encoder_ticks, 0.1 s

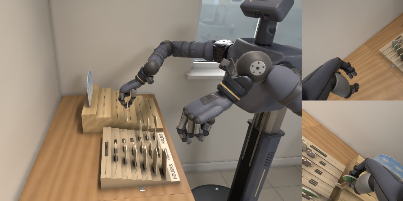R joints 79 51 -88 111 43 -73 75, 578 -216 1008, 5 -1 -100, 99 -15 5, 0, tips 15 40 124, 24 53 125, 6 54 124, -10 43 56, -22 42 51. L joints 88 72 -62 107 81 -81 24, 528 350 1202, 0 0 -100, -99 17 0, 19, tips 15 -30 124, 24 -64 125, 7 -64 125, -10 -40 66, -21 -39 60. Torso joints 761. Base. Camera 807 781 1549, -30 -84 -45, -95 31 6
2946,2632,1050,3306,2534,1213,2904,0,15,40,124,24,53,125,6,54,124,-10,43,56,-22,42,51,3045,2864,1341,3263,2970,1124,2327,19,15,-30,124,24,-64,125,7,-64,125,-10,-40,66,-21,-39,60,761,0,0,2048

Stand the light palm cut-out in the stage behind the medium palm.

2926,2544,1049,3298,2493,1160,2966,0,17,55,118,22,46,122,5,47,121,-10,42,56,-21,41,51,3047,2864,1342,3263,2971,1123,2327,19,15,-30,124,24,-63,125,7,-64,125,-10,-40,66,-22,-39,59,761,0,0,2048
